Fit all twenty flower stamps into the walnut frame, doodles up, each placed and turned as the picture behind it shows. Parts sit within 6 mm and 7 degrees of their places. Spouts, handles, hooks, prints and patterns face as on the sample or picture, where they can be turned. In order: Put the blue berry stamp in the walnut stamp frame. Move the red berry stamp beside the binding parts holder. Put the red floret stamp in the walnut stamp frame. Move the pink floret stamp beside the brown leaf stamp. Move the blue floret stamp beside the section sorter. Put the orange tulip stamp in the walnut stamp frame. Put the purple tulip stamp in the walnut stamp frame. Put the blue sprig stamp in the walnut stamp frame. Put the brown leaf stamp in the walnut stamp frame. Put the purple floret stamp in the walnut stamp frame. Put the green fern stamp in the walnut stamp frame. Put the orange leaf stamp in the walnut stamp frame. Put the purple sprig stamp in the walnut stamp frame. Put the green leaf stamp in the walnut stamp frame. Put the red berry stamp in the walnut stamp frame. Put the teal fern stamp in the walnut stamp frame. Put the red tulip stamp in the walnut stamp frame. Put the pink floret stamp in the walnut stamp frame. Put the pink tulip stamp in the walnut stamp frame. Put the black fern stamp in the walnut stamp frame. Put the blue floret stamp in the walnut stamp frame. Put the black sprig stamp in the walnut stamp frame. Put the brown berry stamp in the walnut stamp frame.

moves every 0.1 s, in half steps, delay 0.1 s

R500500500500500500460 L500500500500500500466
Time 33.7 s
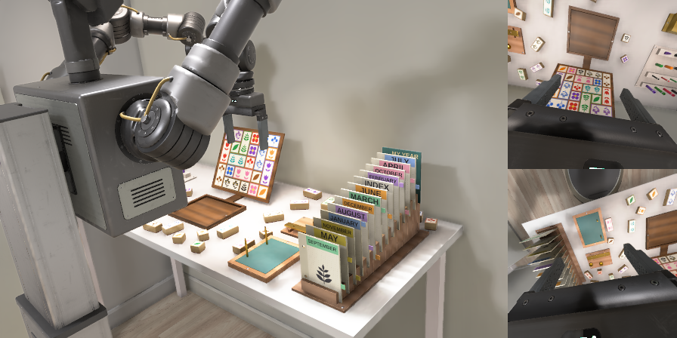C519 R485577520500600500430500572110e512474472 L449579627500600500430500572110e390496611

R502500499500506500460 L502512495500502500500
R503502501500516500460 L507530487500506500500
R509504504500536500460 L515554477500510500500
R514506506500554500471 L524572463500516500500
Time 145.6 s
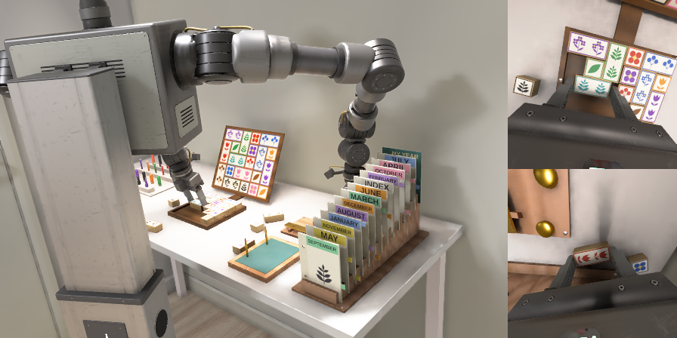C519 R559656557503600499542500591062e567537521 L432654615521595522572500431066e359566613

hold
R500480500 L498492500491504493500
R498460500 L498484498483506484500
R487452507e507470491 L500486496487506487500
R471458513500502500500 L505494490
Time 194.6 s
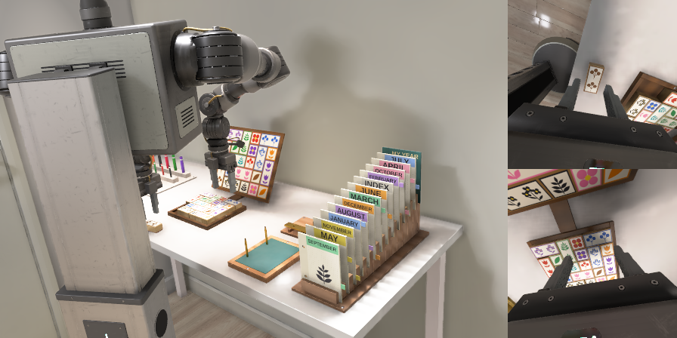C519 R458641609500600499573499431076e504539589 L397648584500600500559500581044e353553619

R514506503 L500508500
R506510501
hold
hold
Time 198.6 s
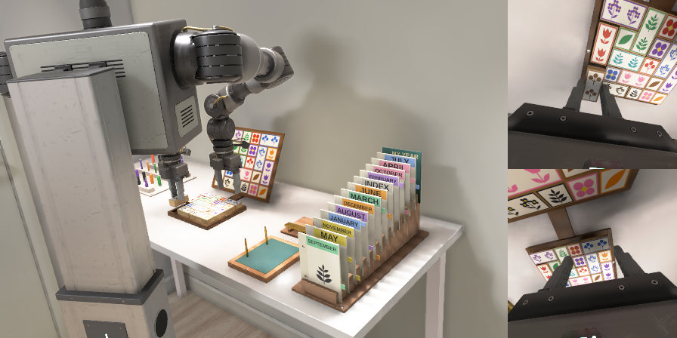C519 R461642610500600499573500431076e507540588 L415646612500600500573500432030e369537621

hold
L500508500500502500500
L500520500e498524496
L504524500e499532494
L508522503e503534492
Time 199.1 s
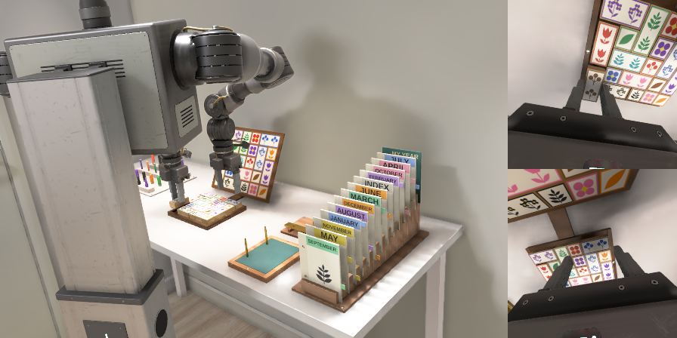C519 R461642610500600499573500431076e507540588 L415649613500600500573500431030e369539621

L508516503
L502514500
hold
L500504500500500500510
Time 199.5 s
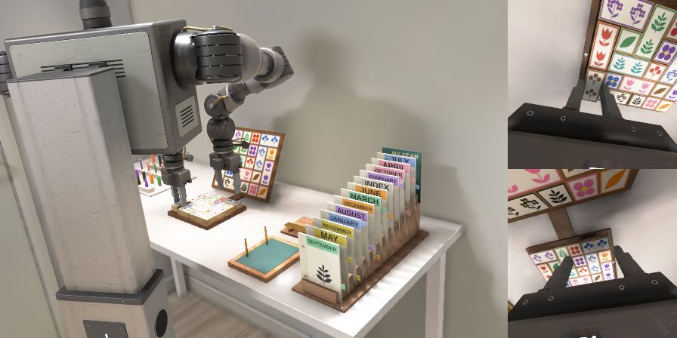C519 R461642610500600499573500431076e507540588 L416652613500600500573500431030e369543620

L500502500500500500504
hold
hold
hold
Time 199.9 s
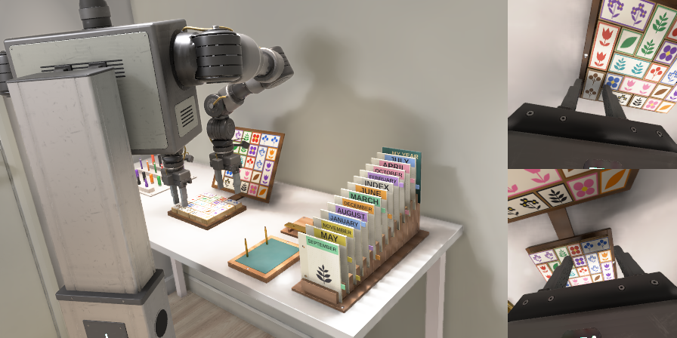C519 R460642610500600499573500431076e507540588 L416652613500600500573500431034e369544620

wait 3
R503494488502500500514 L500486500
R507486473 L498472500
R515478449 L491460507
R521472430 L478452518500500500540
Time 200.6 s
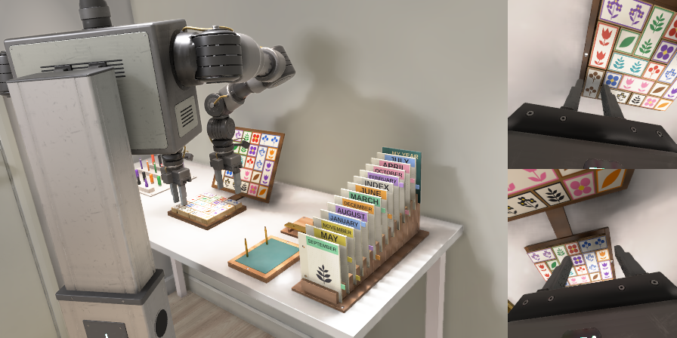C519 R461641608500600500573500431086e509539588 L416650613500600500573500431034e369542620

R527470408 L458446536500500500540
R530468398 L441444553500500500540
R527470406e544484480 L436446556500500500540
R521472424e531482487 L441448551500500500540
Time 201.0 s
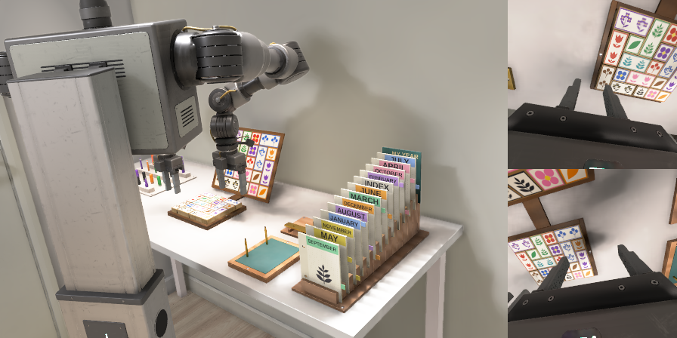C519 R466635591500600501573501431090e519537583 L409640619500600500573500431050e360533623

R515476449 L456456536
R511482469 L473466526
R506490484 L489480513
R503496494
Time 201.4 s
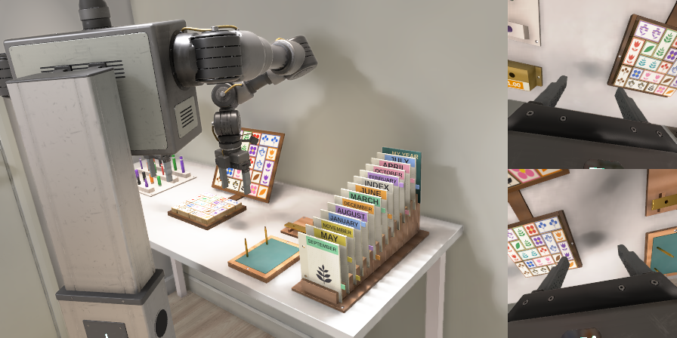C519 R470630579500600501572500431090e524534581 L399630628500600500573500431090e350525625

hold
hold
hold
hold
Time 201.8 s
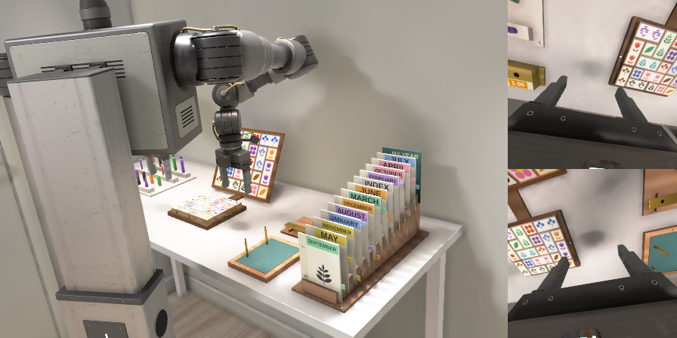C519 R470630579500600500573500431090e524534581 L399630628500600500573500431090e350525625

hold
hold
hold
hold
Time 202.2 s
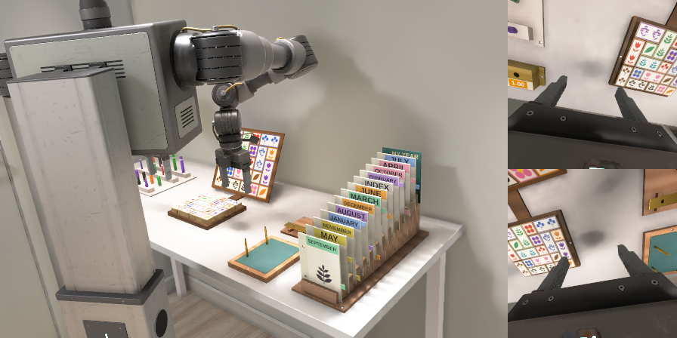C519 R470630579500600500573500431090e524534581 L399630628500600500573500431090e350525625

hold
hold
hold
hold
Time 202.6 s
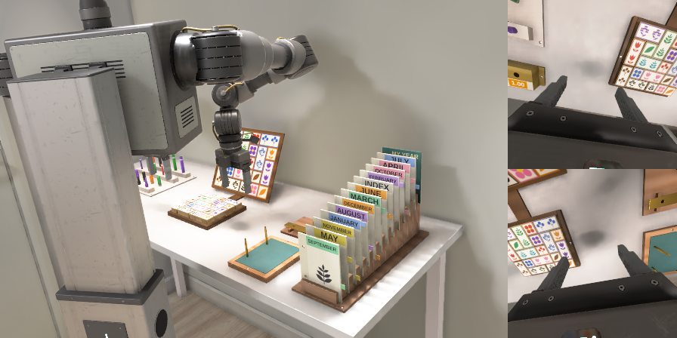C519 R470630579500600500573500431090e524534581 L399630628500600500573500431090e350525625

done
